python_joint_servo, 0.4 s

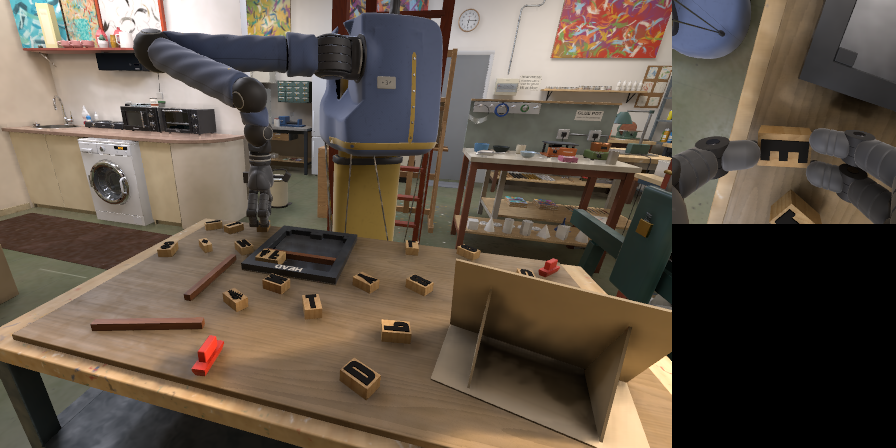R joints 96 90 -118 135 -75 -15 146, 390 -511 915, -1 0 -100, 97 -23 -1, 39, tips 0 -31 159, 15 30 160, -15 30 160. Torso joints 804. Base. Camera 1318 -522 1266, -90 23 -36, 24 97 3
arm.servo_j([1.673, 1.575, -2.054, 2.358, -1.301, -0.268, 2.550])
arm.gripper.move(0.039)
arm.move_thumb(0.000, -0.031, 0.159)
arm.move_index(0.015, 0.030, 0.160)
arm.move_middle(-0.015, 0.030, 0.160)
torso.move(0.804)
base.move(0.000, 0.000, 0.000)

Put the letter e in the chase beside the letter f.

arm.servo_j([1.694, 1.551, -1.999, 2.358, -1.357, -0.212, 2.382])
arm.gripper.move(0.024)
arm.move_thumb(0.000, -0.022, 0.155)
arm.move_index(0.015, 0.023, 0.157)
arm.move_middle(-0.015, 0.023, 0.157)
